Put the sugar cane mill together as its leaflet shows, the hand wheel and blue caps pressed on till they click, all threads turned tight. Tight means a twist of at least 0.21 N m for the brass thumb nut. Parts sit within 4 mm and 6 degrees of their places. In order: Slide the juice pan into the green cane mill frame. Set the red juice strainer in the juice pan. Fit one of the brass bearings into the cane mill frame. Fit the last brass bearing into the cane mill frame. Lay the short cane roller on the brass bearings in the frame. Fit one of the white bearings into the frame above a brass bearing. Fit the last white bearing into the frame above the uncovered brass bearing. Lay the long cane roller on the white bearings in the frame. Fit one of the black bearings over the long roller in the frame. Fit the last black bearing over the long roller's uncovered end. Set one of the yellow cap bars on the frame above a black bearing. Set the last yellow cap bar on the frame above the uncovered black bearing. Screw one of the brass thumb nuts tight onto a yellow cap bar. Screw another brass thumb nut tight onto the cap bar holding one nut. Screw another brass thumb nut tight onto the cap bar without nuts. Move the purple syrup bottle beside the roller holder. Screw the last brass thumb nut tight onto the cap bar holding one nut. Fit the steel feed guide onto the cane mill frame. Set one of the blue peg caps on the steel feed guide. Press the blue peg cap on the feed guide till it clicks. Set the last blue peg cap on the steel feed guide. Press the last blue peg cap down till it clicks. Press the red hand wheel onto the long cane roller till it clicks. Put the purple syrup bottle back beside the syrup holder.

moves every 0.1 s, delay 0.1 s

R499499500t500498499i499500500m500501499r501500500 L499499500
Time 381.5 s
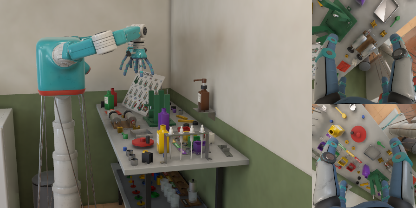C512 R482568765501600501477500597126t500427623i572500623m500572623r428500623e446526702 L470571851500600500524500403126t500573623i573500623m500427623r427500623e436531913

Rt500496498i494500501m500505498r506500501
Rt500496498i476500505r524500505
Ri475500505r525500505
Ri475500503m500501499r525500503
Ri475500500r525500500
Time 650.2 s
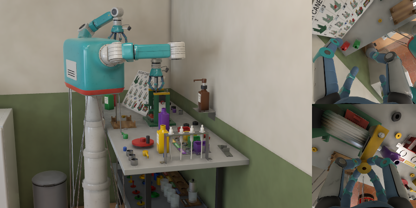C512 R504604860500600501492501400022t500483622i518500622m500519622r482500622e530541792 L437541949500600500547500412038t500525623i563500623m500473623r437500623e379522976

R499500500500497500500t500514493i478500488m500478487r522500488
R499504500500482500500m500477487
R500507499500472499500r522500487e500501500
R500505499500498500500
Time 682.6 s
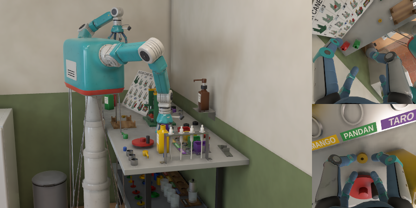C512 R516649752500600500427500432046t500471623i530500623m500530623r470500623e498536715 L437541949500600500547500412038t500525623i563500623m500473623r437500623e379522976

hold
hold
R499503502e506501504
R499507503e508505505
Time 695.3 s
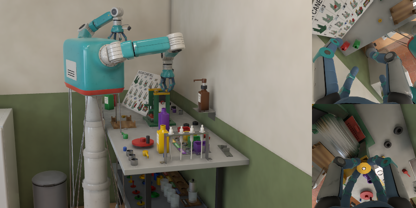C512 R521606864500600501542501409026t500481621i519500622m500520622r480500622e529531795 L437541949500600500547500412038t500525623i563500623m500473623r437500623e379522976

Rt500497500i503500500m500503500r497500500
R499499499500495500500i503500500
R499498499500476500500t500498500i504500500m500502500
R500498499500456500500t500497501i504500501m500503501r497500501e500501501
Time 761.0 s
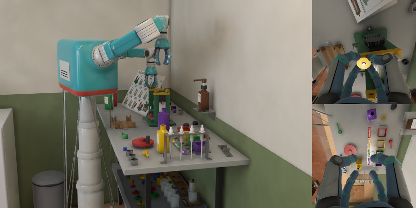C512 R512557791500600500585500447040t500473624i527500623m500527623r473500623e494514721 L496606896500600501579499561024t500518623i519500623m500481623r482500623e440554942

L499498500500560501500
L499498500500560501500
L499498500500560500500t500488494i483500491m500517491r518500490
L499498500500559500500t500487493i481500490m500519490r520500489
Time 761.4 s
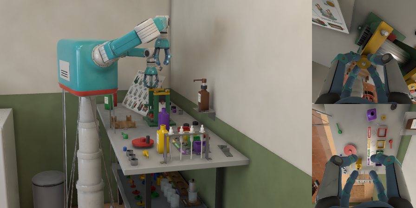C512 R512557791500600500585500447040t500473624i527500623m500527623r473500623e494514721 L496606896500600501597501477023t500518623i518500622m500482622r482500623e440552943

L499498500500560500500t500486492i479500489m500521489r522500487
L499498500500561501500t500485492i478500488m500521488r523500487
L499498500500560501500
L499498500500560500500i479500488r523500486
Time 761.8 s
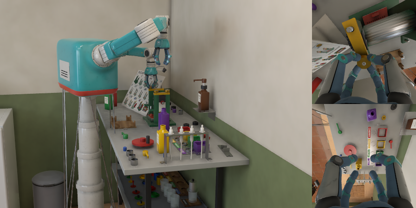C512 R512557791500600500585500447040t500473624i527500623m500527623r473500623e494514721 L496606896499600502545502411022t500518622i518500622m500482622r482500623e441551942

L499498500500561500500
L499498500500562500500
L499498500500561501500
L499498500500562501500
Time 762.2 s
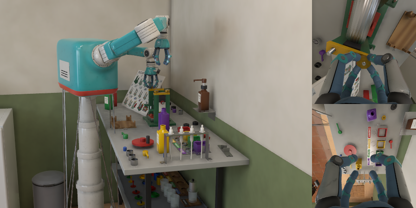C512 R512557791500600500585500447040t500473624i527500623m500527623r473500623e494514721 L496606896500600502460501408023t500518623i519500622m500482622r482500623e441549943

L499499500500562501500
L499499499500561500500t500483491i476500487r522500488
L499498499500561500500t500486493i479500490m500518491r519500490
L499498499500557501500t500484491i477500487m500520489r521500488
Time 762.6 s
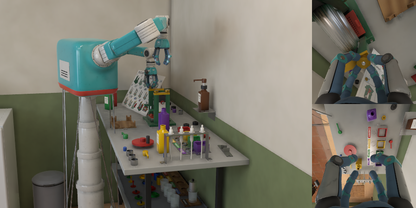C512 R512557791500600500585500447040t500473624i527500623m500527623r473500623e494514721 L496606897500600502401501484023t500518622i521500623m500481622r484500622e441548943

L500499499500536501500m500522488
L499499498500514500500t500485492i475500486
hold
hold
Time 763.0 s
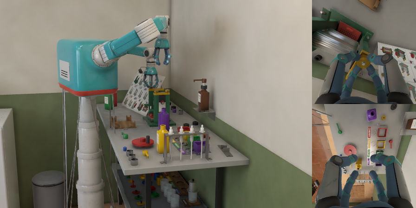C512 R512557791500600500585500447040t500473624i527500623m500527623r473500623e494514721 L496606897500600502400500505022t500517622i519500622m500482622r483500622e441548943

L499499499500517501500
L499499499500531501500
L499499499500523500500
L499499499500509500500
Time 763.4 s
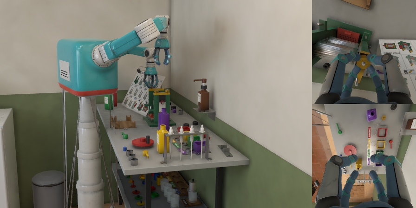C512 R512557791500600500585500447040t500473624i527500623m500527623r473500623e494514721 L496606897500600502405499532022t500517622i518500622m500482622r483500622e441548943

L499499499500503500500
hold
Lt500489494i483500491m500517491r517500491
Lt500496499i494500498m500506498r506500498
Lt500501500i501500500m500499500r499500500
Lt500502500i502500500m500498500r498500500
L499499500t500503500i503500500m500497500r498500500
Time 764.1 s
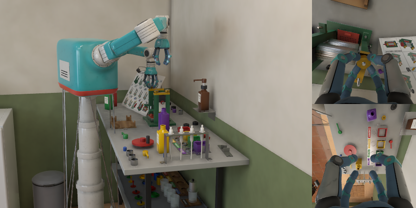C512 R512557791500600500585500447040t500473624i527500623m500527623r473500623e494514721 L496606896500600502406499534026t500519623i520500623m500480623r480500623e441547943

Lt500504500i504500500m500497500r497500500
Lt500506500i506500500m500494500r494500500
Lm500495500
Lm500497500
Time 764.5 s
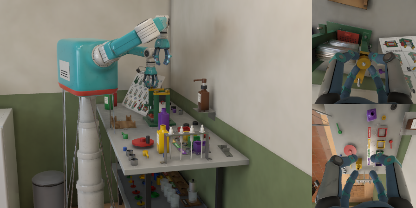C512 R512557791500600500585500447040t500473624i527500623m500527623r473500623e494514721 L496606896500600502406499535035t500524623i524500623m500476623r476500623e441548943

Lt500502500
hold
hold
L500492500
L500486500
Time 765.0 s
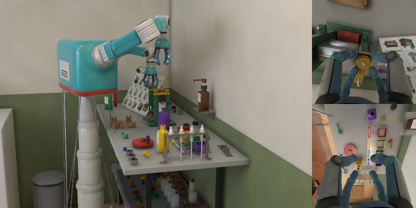C512 R512557791500600500585500447040t500473624i527500623m500527623r473500623e494514721 L496606897500600502406499535040t500527623i526500623m500474623r474500623e441547943

L499483499
L499485499
L499490500
hold
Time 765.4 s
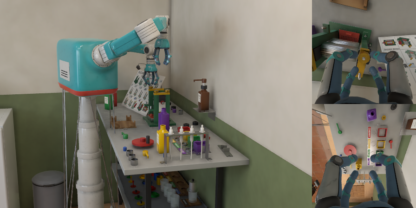C512 R512557791500600500585500447040t500473624i527500623m500527623r473500623e494514721 L496600896500600502406499535040t500527623i527500623m500474623r473500623e441544943

hold
hold
L500493499
L500487499
L499480500
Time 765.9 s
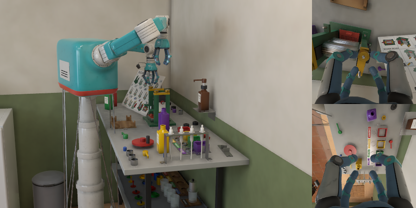C512 R512557791500600500585500447040t500473624i527500623m500527623r473500623e494514721 L496598896500600502406499535040t500527623i527500623m500474623r473500623e441543943

L499477500
L499478500
L499484499
L499491500
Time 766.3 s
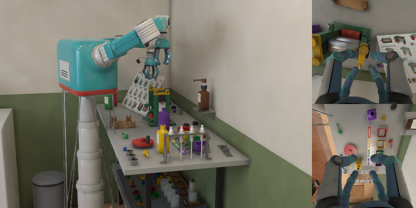C512 R512557791500600500585500447040t500473624i527500623m500527623r473500623e494514721 L496590896500600501406499535040t500527623i527500623m500474623r473500623e441538943

hold
hold
hold
B500500498
B500500490
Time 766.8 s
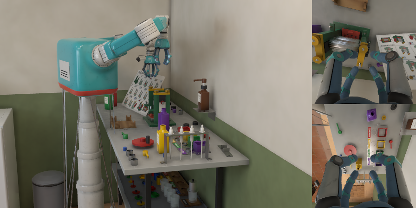C512 R512557791500600500585500447040t500473624i527500623m500527623r473500623e494514721 L496589897500600502406499535040t500527623i527500623m500474623r473500623e440538943

B500500478
L499499498 B500500466
B500498457
R499499498 B500497448
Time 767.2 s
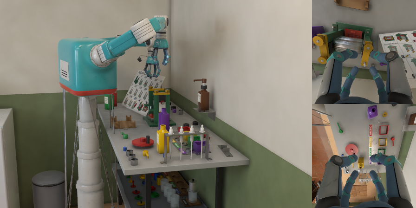C512 R508557784500600500581500441040t500473624i527500623m500527623r473500623e483514715 L500589890500600501409499541040t500527623i527500623m500474623r473500623e450538940

R500499499 L501499500 B500496439
L501499499 B500494433
B500492428
B501490427
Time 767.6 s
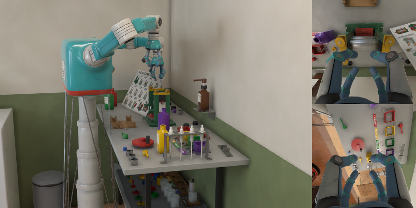C512 R497557767500600500568500427040t500473624i527500623m500527623r473500623e458514703 L509589873500600502418499557040t500527623i527500623m500474623r473500623e470538930

B500488425
B500485425
R499499500 B500483426
L499499499 B500480429
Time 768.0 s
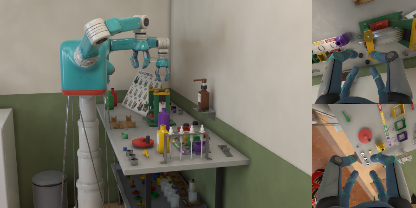C512 R480557749500600500549500413040t500473624i527500623m500527623r473500623e427514696 L516589850501600501434499575040t500527623i527500623m500474623r473500623e491538914

B500478435
B501476438
R500499500 B503474441
B504472451
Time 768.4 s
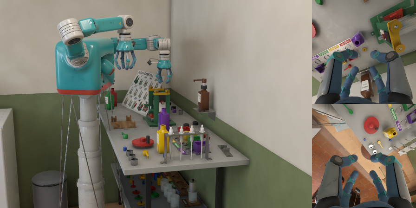C512 R462557738500600500532500405040t500473624i527500623m500527623r473500623e400514696 L516589829501600501449499586040t500527623i527500623m500474623r473500623e505538897

L501499500 B505470469
R502499501 B504469481
B504468492
hold
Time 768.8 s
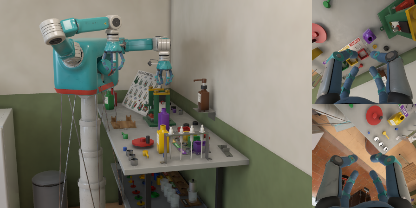C512 R454557733500600500522500403040t500473624i527500623m500527623r473500623e391514697 L517589819501600501458499591040t500527623i527500623m500474623r473500623e510538890

hold
L498498501
hold
hold
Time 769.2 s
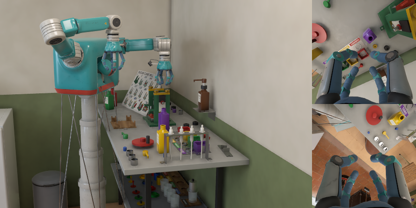C512 R453557733500600500522500402040t500473624i527500623m500527623r473500623e391514697 L517589819501600501458499591040t500527623i527500623m500474623r473500623e510538891

L499499500
hold
hold
L499503502500493500500t500503500i503500500m500496500r497500500 B500500500
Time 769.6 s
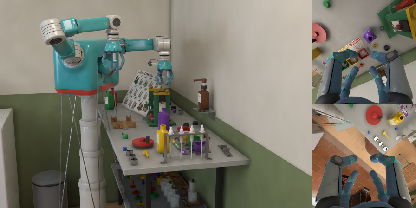C512 R453557733500600500522500402040t500473624i527500623m500527623r473500623e391514697 L517589819501600501458499591040t500527623i527500623m500474623r473500623e510538891

L499510503500484500500t500504500i504500500r496500500
L497518505500473500500
L499524508499464500500
L501529509499457500500
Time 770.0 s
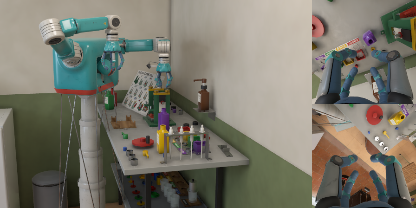C512 R452557733500600500522500402040t500473624i527500623m500527623r473500623e390514697 L516595820501600501434499575047t500530623i530500623m500470623r470500623e511542893

L500531510500455500500
L498530509500455500500
L497530508499454500500
L498528508499456500500
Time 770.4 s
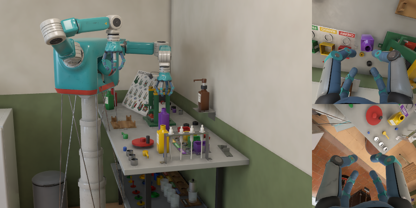C512 R453557733500600500522500402040t500473624i527500623m500527623r473500623e391514697 L516610825500600500400500509047t500531623i530500623m500470623r470500623e511550896

L500527508500459500500
L500520506500469500500
L499513504500480500500
L498505502500489500500
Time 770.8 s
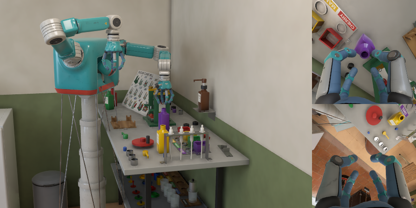C512 R454557733500600500522500402040t500473624i527500623m500527623r473500623e391514697 L517619827500600500406500465047t500531623i530500623m500470623r470500623e511555899

hold
hold
hold
hold
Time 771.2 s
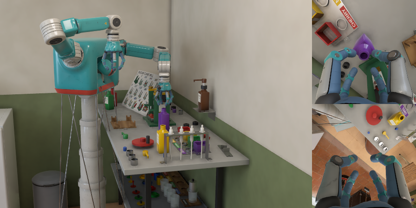C512 R453557733500600500522500402040t500473624i527500623m500527623r473500623e391514697 L517620827500600500409500459047t500531623i530500623m500470623r470500623e511556899

L499503500499503500500
L499508500499505500500
L499515500500505500500
L498518500500504500500
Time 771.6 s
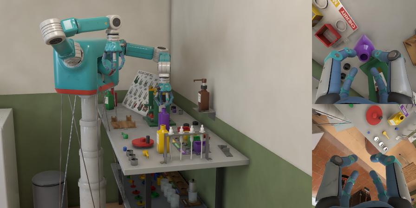C512 R453557733500600500522500402040t500473624i527500623m500527623r473500623e391514697 L517623827500600500407500464047t500531623i530500623m500470623r470500623e510558899

L498516500500502500500
L499511501
L500505501
hold
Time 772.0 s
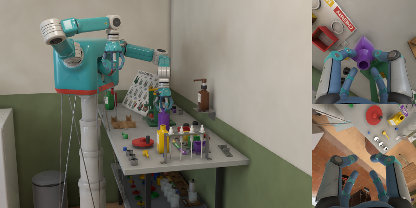C512 R453557733500600500522500402040t500473624i527500623m500527623r473500623e391514697 L516630827500600500406500466047t500531623i530500623m500470623r470500623e510561898

L499499500
hold
Lt500497500i496500500m500503500r504500500
Lt500489500i489500500m500511500r512500500
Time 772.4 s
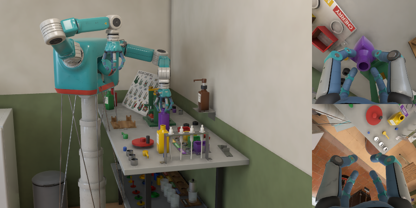C512 R453557733500600500522500402040t500473624i527500623m500527623r473500623e391514697 L516630827500600500406500466047t500531623i530500623m500470623r470500623e510561898

Lt500489500i489500500
Lt500489500i488500500m500511500r512500500
Li494500500r504500499
Lt500495498i492500497m500507497r508500497
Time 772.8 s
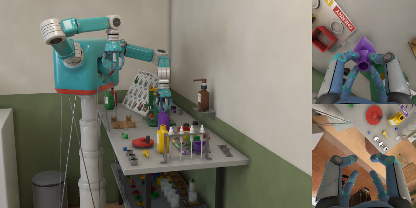C512 R453557733500600500522500402040t500473624i527500623m500527623r473500623e391514697 L516630827500600500406500466025t500519623i520500623m500480623r481500623e510561898

Lt500491495i485500492m500515492r515500492
Lt500486492i478500487m500521488r521500488
Lt500487493i480500488m500519489
Lt500491495i484500492m500515493r516500492
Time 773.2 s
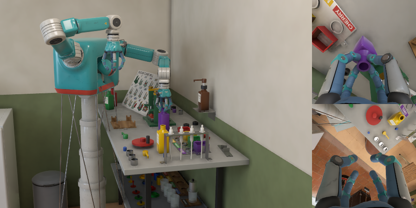C512 R453557733500600500522500402040t500473624i527500623m500527623r473500623e391514697 L516630827500600500406500466021t500517622i518500622m500482622r483500622e510561898

Lt500491495r515500492
hold
hold
L499492500
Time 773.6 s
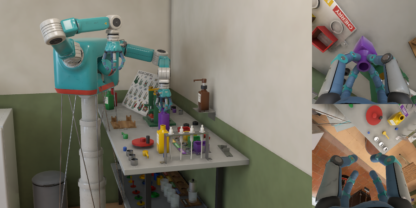C512 R453557733500600500522500402040t500473624i527500623m500527623r473500623e391514697 L516630827500600500406500466021t500517622i518500622m500482622r483500622e510561898

L499486500
L500482500
L500482501t500490495i483500491m500516492r516500492
L499488501t500488494i481500489m500519490r519500490
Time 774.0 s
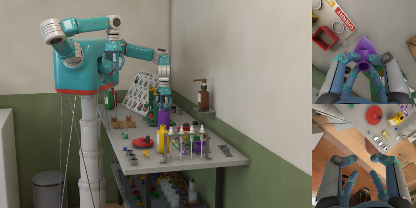C512 R453557733500600500522500402040t500473624i527500623m500527623r473500623e391514697 L516625827500600500406500466021t500517622i518500622m500482622r483500622e510558899

L499495500t500486493i478500488m500521488r521500488
L499498500t500485492i477500486m500522487r522500487
hold
L498497500t500486492
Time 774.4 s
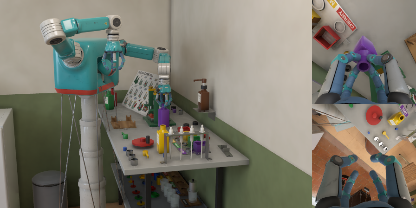C512 R453557733500600500522500402040t500473624i527500623m500527623r473500623e391514697 L516623827500600500406500466021t500517622i518500622m500483622r484500622e510557899

L490497499
L480497498500499500500
L466497496500498500500
L454496495500497500500
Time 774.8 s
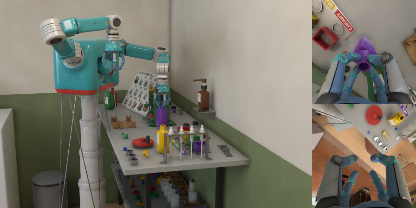C512 R453557733500600500522500402040t500473624i527500623m500527623r473500623e391514697 L511623827500600500406500465021t500517622i518500622m500483622r483500622e510558898

L446496494500497500500
L445496494500497501500
L453498494500498501500
L462501496501498500500
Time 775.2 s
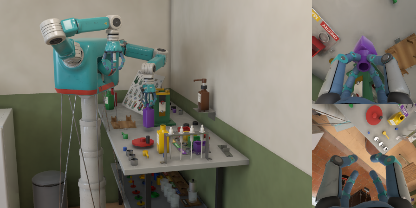C512 R453557733500600500522500402040t500473624i527500623m500527623r473500623e391514697 L489623824500600499408500461021t500517622i518500622m500483622r483500622e509560892

L476506498
L488509499
L496510500
L499510500
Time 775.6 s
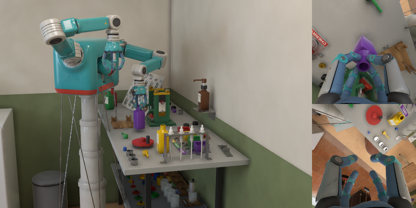C512 R453557733500600500522500402040t500473624i527500623m500527623r473500623e391514697 L480626822500600500408500460021t500517622i518500622m500483622r483500622e508563888

L499507500
L499504500
hold
hold
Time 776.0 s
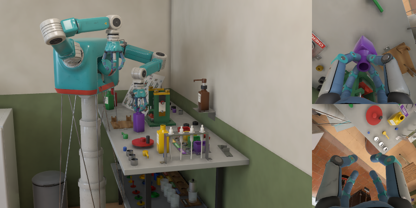C512 R453557733500600500522500402040t500473624i527500623m500527623r473500623e391514697 L480630822500600500408500460021t500517622i518500622m500483622r483500622e507565888

hold
L500499500t500493497i488500495m500512495r512500495
Lt500500499i499500500m500501500r501500500
Lt500502500i501500500m500499500r499500500
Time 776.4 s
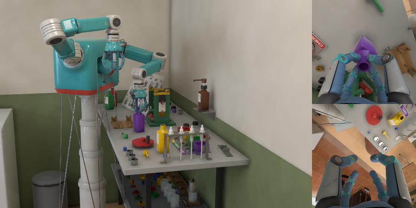C512 R453557733500600500522500402040t500473624i527500623m500527623r473500623e391514697 L480630822500600500408500460021t500517622i518500622m500482622r483500622e507565888

Lt500502500i503500500m500497500r497500500
L500499500t500503500i503500500m500496500r497500500
Li503500500r497500500
Lt500502500m500498500
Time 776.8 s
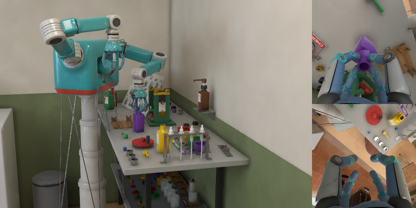C512 R453557733500600500522500402040t500473624i527500623m500527623r473500623e391514697 L480630822500600500408500460028t500521622i521500623m500479622r480500623e507565888

hold
hold
Lt500500499
hold
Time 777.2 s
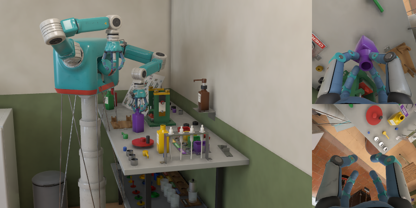C512 R453557733500600500522500402040t500473624i527500623m500527623r473500623e391514697 L480630822500600500408500460032t500523622i522500623m500478622r478500623e507565888

Lt500499499
hold
hold
Lt500498500
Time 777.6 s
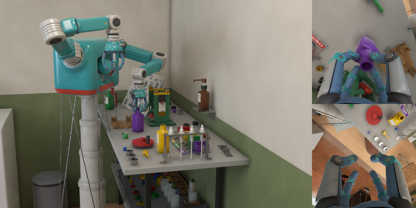C512 R453557733500600500522500402040t500473624i527500623m500527623r473500623e391514697 L480630822500600500408500460032t500523622i522500623m500478622r478500623e507565888

hold
Lt500498500
hold
Lt500498499
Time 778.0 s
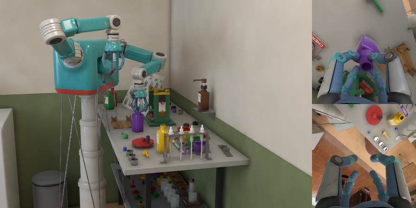C512 R453557733500600500522500402040t500473624i527500623m500527623r473500623e391514697 L480630822500600500408500460031t500522622i522500623m500478622r478500623e507565888

Lr500500499
hold
Lr501500499
hold
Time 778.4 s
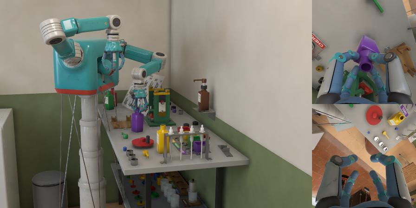C512 R453557733500600500522500402040t500473624i527500623m500527623r473500623e391514697 L480630822500600500408500460030t500522621i522500623m500478622r478500622e507565888

Lt500499500
hold
hold
hold
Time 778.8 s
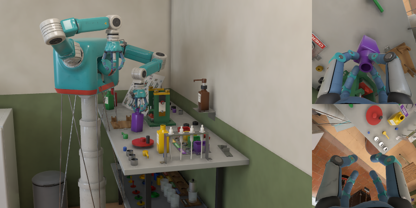C512 R453557733500600500522500402040t500473624i527500623m500527623r473500623e391514697 L480630822500600500408500460030t500521622i522500623m500478622r478500622e507565888

Lr502500500
hold
Lt500500501
L499492501t500500501
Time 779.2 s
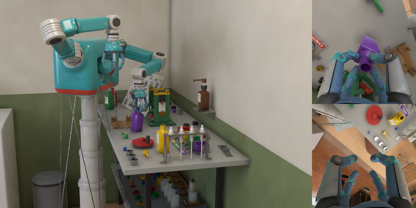C512 R453557733500600500522500402040t500473624i527500623m500527623r473500623e391514697 L480630822500600500408500460030t500521622i522500623m500478622r478500622e507565888

L499483501t500499500
L500477500t500499500
L500477500t500499499
L500484500t500501500i501500500m500499500r498500500
